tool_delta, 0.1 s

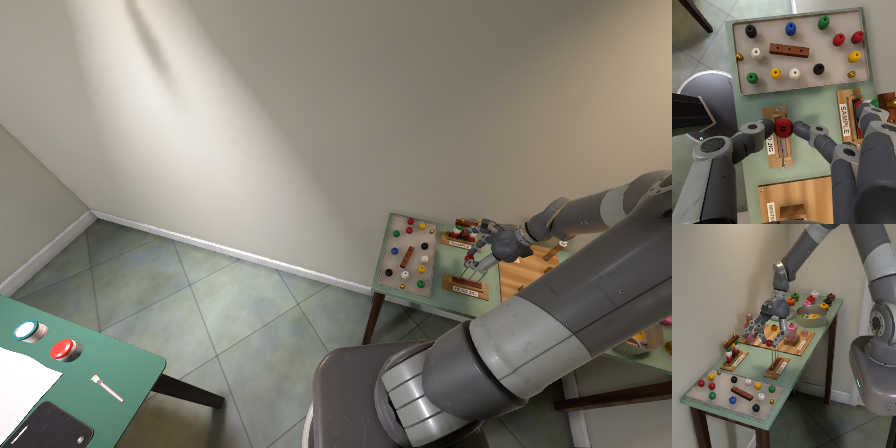R 433 735 456, -36 91 19, 46 -1 89, 23, tips 0 -25 175, 30 99 175, 0 21 177, -30 95 176. Base. Camera 894, 0 78 63, 100 0 0

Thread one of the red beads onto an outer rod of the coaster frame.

R489495502508500485485t500508497i500500500m500488496r500500500 B500500500
